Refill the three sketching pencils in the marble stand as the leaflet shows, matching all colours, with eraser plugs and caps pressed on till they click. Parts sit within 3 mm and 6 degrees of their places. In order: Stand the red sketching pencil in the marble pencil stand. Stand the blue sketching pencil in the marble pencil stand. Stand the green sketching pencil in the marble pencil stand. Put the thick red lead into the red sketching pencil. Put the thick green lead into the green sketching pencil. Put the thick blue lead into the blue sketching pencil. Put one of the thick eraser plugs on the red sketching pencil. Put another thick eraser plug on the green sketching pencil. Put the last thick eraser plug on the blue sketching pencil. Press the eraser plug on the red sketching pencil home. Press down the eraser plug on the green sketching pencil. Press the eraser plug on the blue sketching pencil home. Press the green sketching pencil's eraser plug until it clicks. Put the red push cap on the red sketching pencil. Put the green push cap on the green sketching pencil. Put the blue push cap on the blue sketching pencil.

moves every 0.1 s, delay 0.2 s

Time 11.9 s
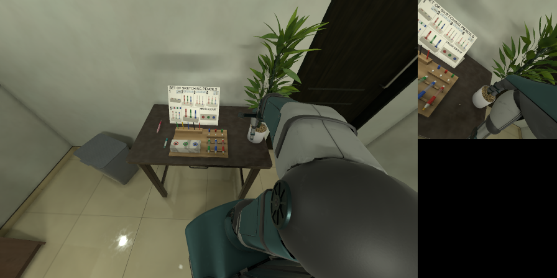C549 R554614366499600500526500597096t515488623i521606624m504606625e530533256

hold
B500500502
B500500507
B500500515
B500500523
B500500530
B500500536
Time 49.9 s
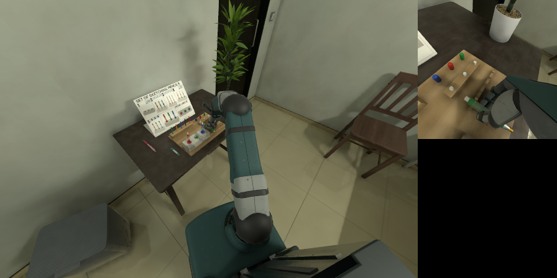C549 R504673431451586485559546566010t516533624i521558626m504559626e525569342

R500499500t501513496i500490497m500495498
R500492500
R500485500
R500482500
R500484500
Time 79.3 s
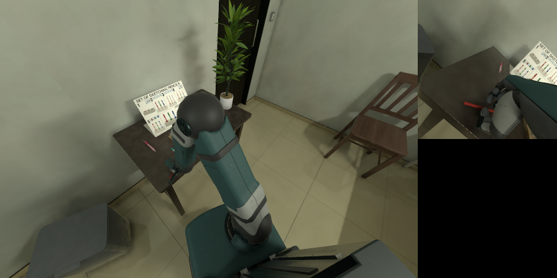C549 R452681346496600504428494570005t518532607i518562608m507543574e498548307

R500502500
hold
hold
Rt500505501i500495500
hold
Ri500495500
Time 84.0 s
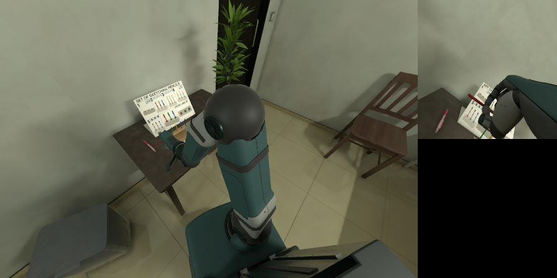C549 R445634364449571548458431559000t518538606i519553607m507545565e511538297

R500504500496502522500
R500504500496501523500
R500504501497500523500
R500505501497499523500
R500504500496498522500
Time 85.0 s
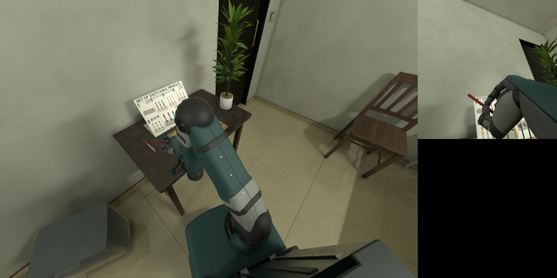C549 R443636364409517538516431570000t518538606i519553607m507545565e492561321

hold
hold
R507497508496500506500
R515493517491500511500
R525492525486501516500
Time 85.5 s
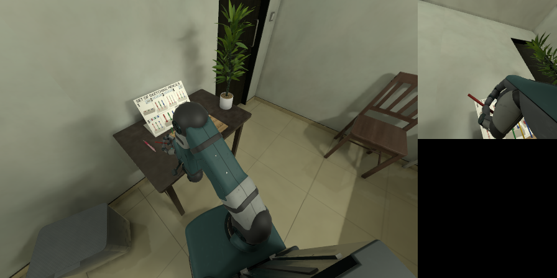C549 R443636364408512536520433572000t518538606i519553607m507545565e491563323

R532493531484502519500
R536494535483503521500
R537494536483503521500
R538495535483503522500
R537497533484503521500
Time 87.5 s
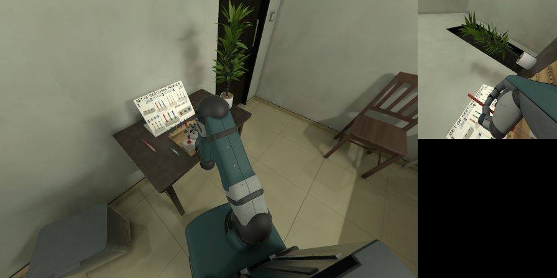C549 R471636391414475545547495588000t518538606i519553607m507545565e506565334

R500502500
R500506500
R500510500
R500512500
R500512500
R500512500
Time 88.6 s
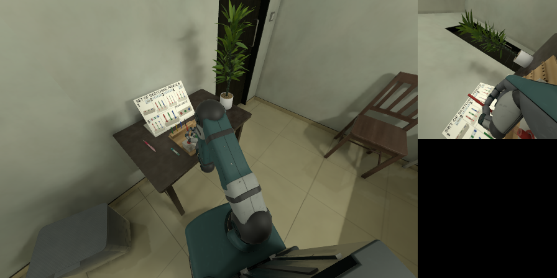C549 R471642391414475545547495588000t518538606i519553607m507545565e504571338

Rt500501500i500499500
Rt500499500i500501500
Rt500496500i500503500
Rt500494500i499506500
Rt500493500i499511500m500499504
Ri499509500m499500506
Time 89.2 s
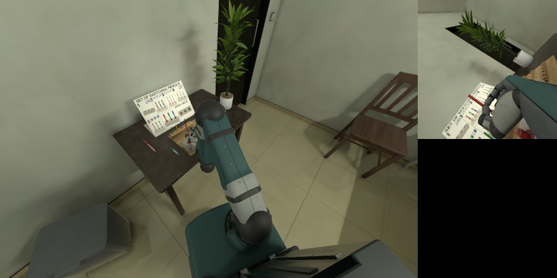C549 R471642391414475545547495588000t518535606i519555608m507545565e504571338

Rm499500506
Rm500500505
Rm500499504
R500499500
R499492500500500498500
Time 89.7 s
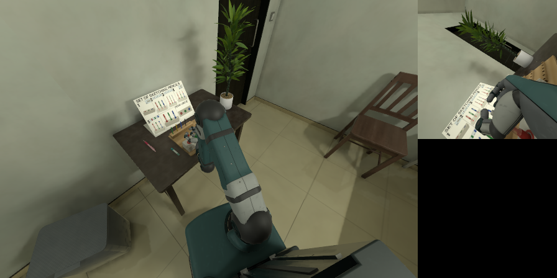C549 R471642391414475545547495588010t518530606i518565608m506544572e504571338

R498486500500501495500t499499501
R492488500501501488500
R487494502502501482500
R486497503502501482500
R489498502501500486500
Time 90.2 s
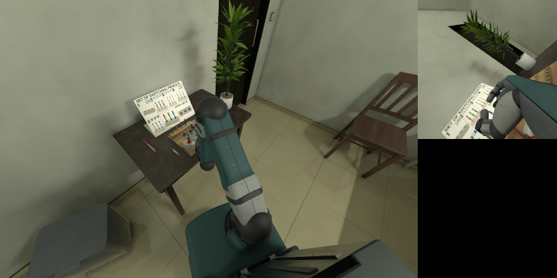C549 R469639391412485546547488587010t517529607i518565608m506543574e505564333

R493499501500500492500
R497500500500500497500
hold
hold
Rt500499501i499501502
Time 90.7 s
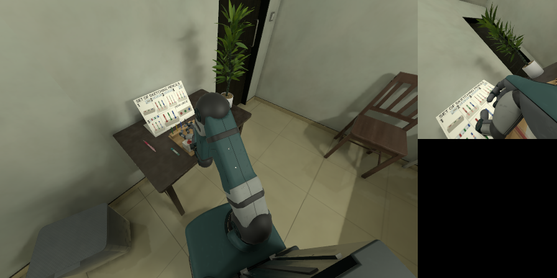C549 R465639392411500546545479587010t517529607i518565608m506543574e505561330

Rt501493509i498509511
Rt501481516i497524517
Rt500467515i498532513
Rt499471509i500526505
Rt498478501
Rt498490498i501508498
Rt498495498i500504499
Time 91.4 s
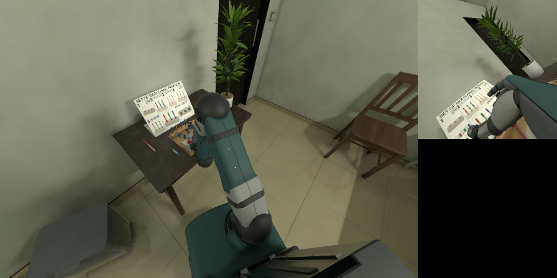C549 R465639392411500546545479587064t517493625i515601625m506543574e505561330

hold
hold
hold
hold
R497500502501500493500t500506502i500497501
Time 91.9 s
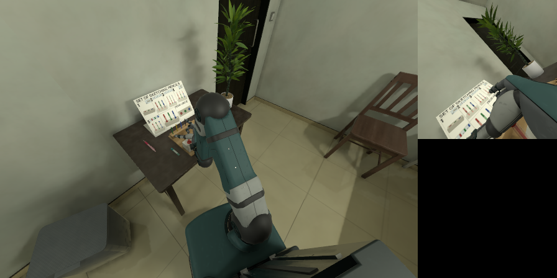C549 R465639392411500546545479587071t515488623i515606624m506543574e505561330

R493500504502501485500t500518502i500489502
R487501507502500479500i500489501
R482502510503499475500i500487500
R479504512503498473500t500509500i500489500
R479504512504497472500t500511500i500488500
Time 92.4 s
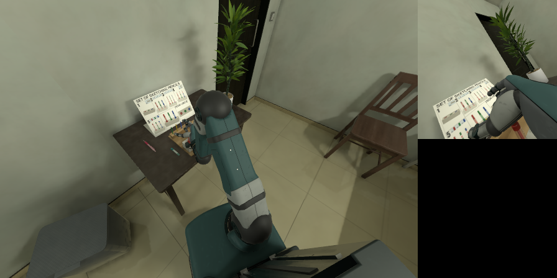C549 R460640395414523546537464586048t515505625i515593625m506543574e506556326

R479504512504496472500t500512500i500488500
R480504513503496472500t500510500i500488500
R481504513503495473500t500508500i500488500
R483503513503494473500t500509500i500488500
R484502512503493473500t500509500i500495500
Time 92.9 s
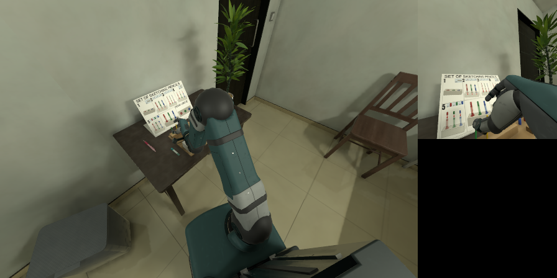C549 R449644402432559544508447584024t515519625i515574625m506543574e506552321

R486501512503492473500t500504500i500495500
R488501511503492474500i500499500
R489501510503491474500t500504499i500493499
R491500509503490474500t500502500i500499500
R492500508502489475500t500506499i500495499
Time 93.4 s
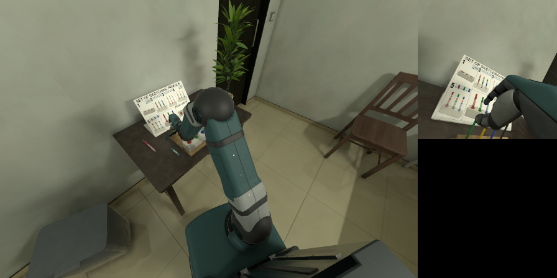C549 R443646409464585540465448578011t515528625i515564625m506543574e505550318

R494500507502488475500t500501500i500501500
R495500506502487475500
R496499504502486476500t500498500
R497500502502486477500
R498500501502485478500
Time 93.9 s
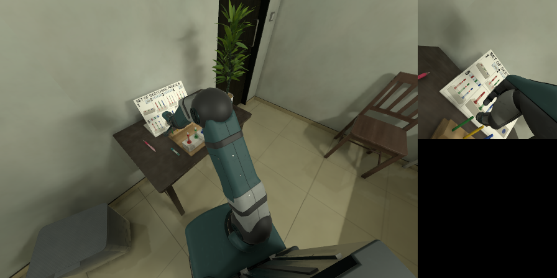C549 R442647412493592539432467566009t515530624i516564625m506543574e504551318

R498502501502486480500
R498506501501490487500
R499510500500495493500
R500508500
hold
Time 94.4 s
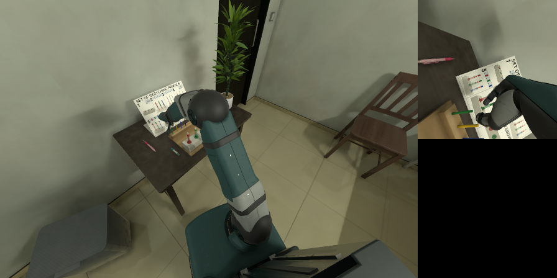C549 R441649412512590542414488549010t515529624i516565625m506543574e502553319

hold
hold
R500508500
R500516500
R500518500
R501514499
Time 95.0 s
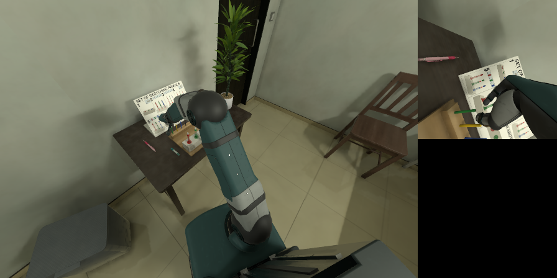C549 R441653412512590542414489549010t515529624i516565625m506543574e501554321

R501507499
R500503500
hold
hold
Rt500505500i500496500
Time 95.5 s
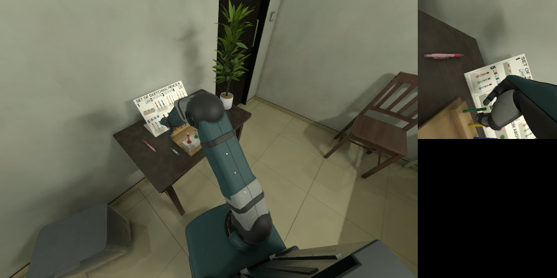C549 R441657412512590542414489549010t515529624i516565625m506543574e500556322

hold
Rt500505500i500496500
Rt500504500i500496500
Rt500504500i500496500
Rt500504500i501496500
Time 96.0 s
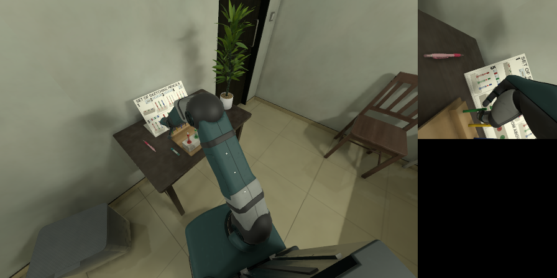C549 R441657412512590542414489549001t515535624i516559625m506543574e500556322

Rt500504500i501495500
Rt500504500i501496500
hold
Rt500503499i500497499m500500499
Ri500496498m500500497
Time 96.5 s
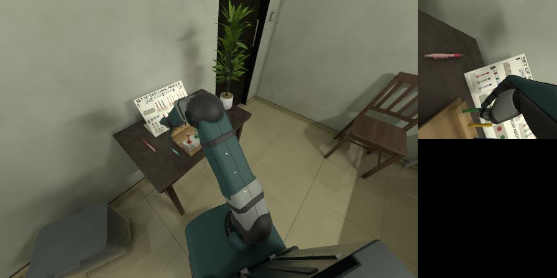C549 R441657412512590542414489549000t515538625i517556626m506543574e500556322

Rt500505498i500494498
Rm500500497
Ri501495499m500500497
hold
R500499500
R500496500
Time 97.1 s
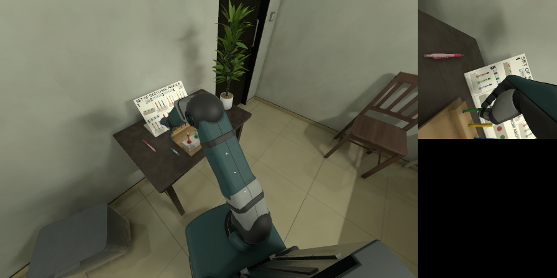C549 R441657412512590542414489549000t515538624i516555626m506543569e500556322

R500492500
R500491500
R500491500
hold
hold
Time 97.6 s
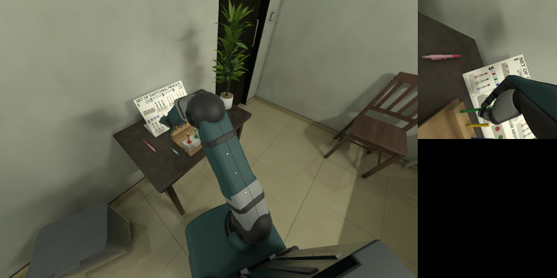C549 R441654412512590542414489549000t515538624i516555626m506543569e501555321

hold
R500490500
R502480500
R510474497500501500500
R519473495500502500500
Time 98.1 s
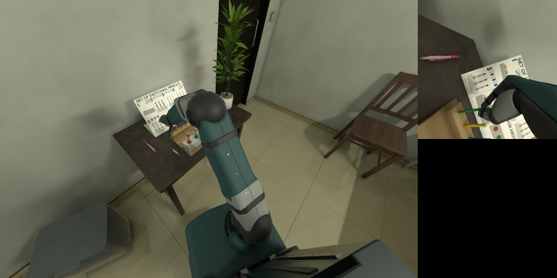C549 R441650412512590542414489549000t515538624i516555626m506543569e502553319

R529471492501503500500
R537469489501504500500
R541469488500505500500
R543469488500506500500
R544471489500507500500
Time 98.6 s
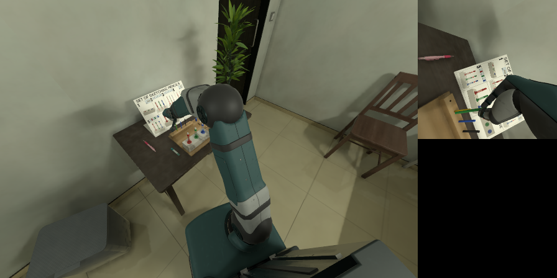C549 R455635408514590542416488554000t515538624i516555626m506543569e513542308

R544472488500507501500
R543474488500507501500
R541479489500507501500
R529493493500505500500t501505499
R515506498500503500500
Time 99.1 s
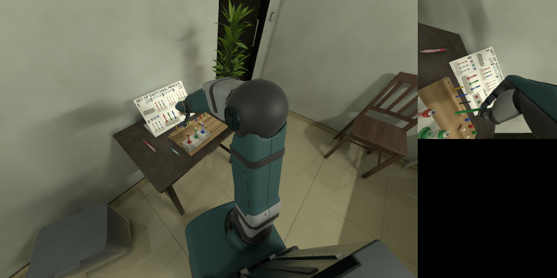C549 R478620401517590541425485564000t515538624i516555626m506543569e525534292

R506508501
hold
hold
hold
R501503498
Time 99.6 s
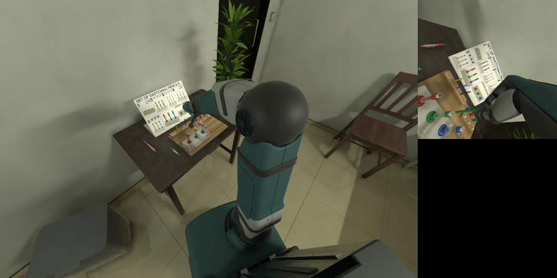C549 R482622400518590541426485566000t515538625i516555626m506543569e526534291

R501505496
R501505497
R500504500
R500503502
R500503503
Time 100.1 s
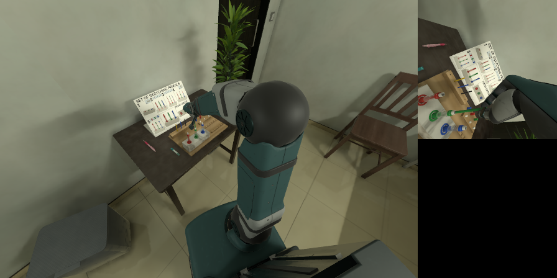C549 R483623399518590541426485566000t515538625i516555626m506543569e526534291

R500503502
R500503501
hold
hold
R500500500
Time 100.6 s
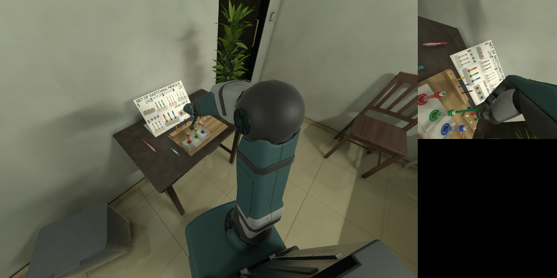C549 R483625400518590540426485566000t515538625i516555626m506543569e525534293

hold
R500501500
R500505500
R500511499
R500517499
R499520500
R499521501
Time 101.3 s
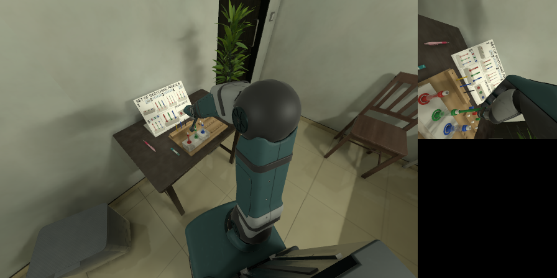C549 R483629400518590541426485566000t515538625i516555626m506543569e525535295

R500521500
R500520500
R500518500
R500511500
hold
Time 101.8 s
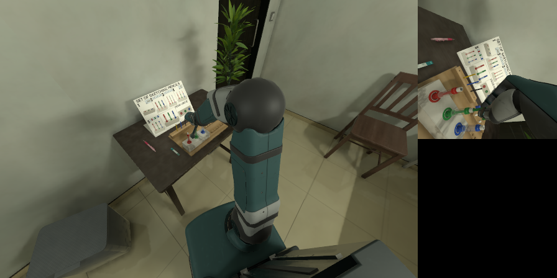C549 R483641400518590540426485566000t515538625i516555626m506543569e522537301

hold
hold
Rt501504499i500497499
Rt500501500i500499500
Rt500499500i500501500
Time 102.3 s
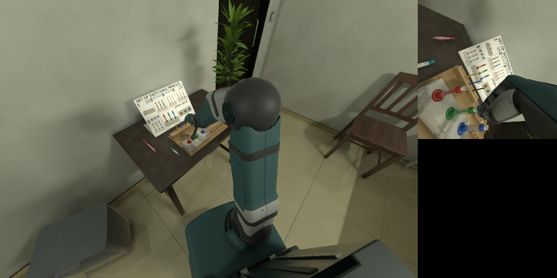C549 R483641400518590541426485566000t515538625i516555626m506543569e522537301

Rt500497500i500503500
Rt500495500i500505500
Rt500491499i499510499m500500502
Rt500493500i499507500
Rm500501503
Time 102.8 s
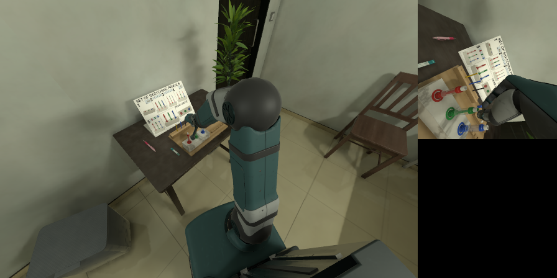C549 R483641400518590541426485566006t515531624i516562625m506543570e522537301

Rt500499500m500500502
Rm500500502
R499499500m500500502
R498493501m500500502
R495488505500499500500
R485492514499498499500
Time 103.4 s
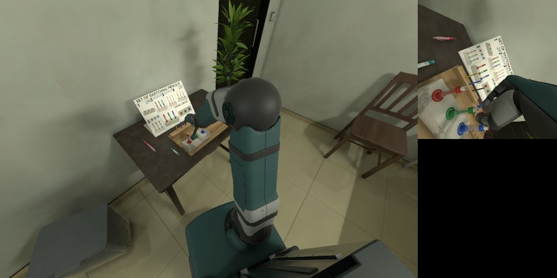C549 R482640400518590540426485566010t515529624i515565626m506543573e522537301

R474501523499496499500
R468508530499496499500
R466509531500496499500
R465510531500496500500
R465512531500497500500
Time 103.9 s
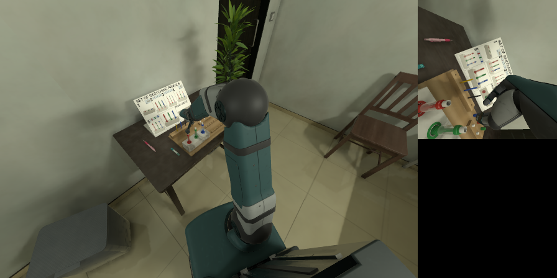C549 R470640412518590540422488562010t515529624i515565626m506543574e515543311

R468514529500497500500
R473515526
R483515516
R492515506
R497509500
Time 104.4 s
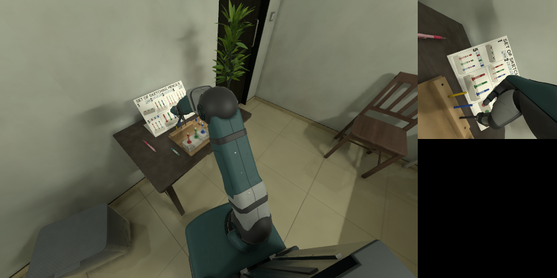C549 R455647426517590540420489559010t515529624i515565626m506543574e507555324

hold
R500501500500500500500
R500500500
R500501500
R500508500
R500516500
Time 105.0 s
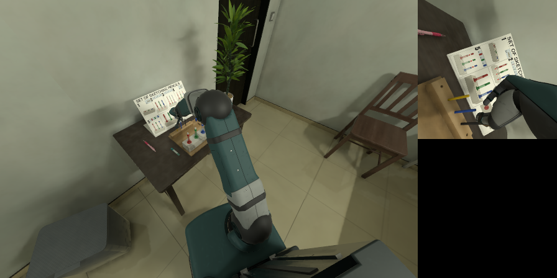C549 R455650426516590540420488558010t515529624i515565626m506543574e506556325

R500517500
R500513500
R500507500
hold
hold
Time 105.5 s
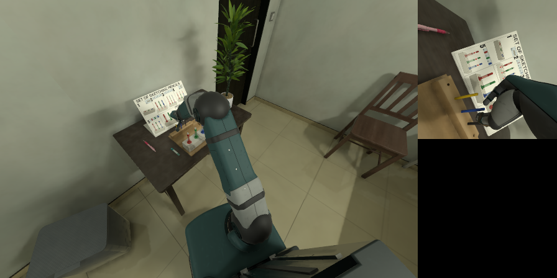C549 R455657426516590540420488558010t515529624i515565626m506543574e505559328

hold
R500500499
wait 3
Rt500505500i500493500
hold
Rt500505500i501493499
Rt500504500i501493499
Rt500504500i501494500
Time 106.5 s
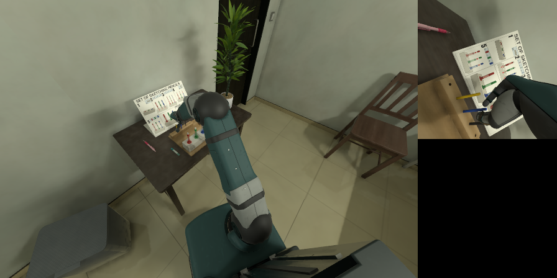C549 R455657426516590540420488558003t515533624i516559626m506543574e505559328

Rt500504500
Ri501496500
Rt500503499i500495498m500500499
Rm500500497
Rt501507498i501494498
